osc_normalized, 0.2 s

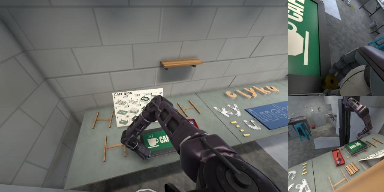R 326 -149 896, 0 0 -100, -77 -64 0, 21, tips 13 22 105, 20 58 106, 5 54 106, -8 34 55, -18 33 50. Base. Head -28 42. Camera 124 -40 1605, 66 -35 -67, -47 -89 0

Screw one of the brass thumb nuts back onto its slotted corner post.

[-0.001, 0.000, -0.002, 0.000, -0.001, -0.606, 0.91, 0.009, 0.052, -0.019, -0.004, -0.023, -0.011, 0.000, -0.027, -0.016, 0.000, -0.001, -0.012, 0.005, 0.000, -0.013, 0.000, 0.000, 0.000, 0.000, 0.000]
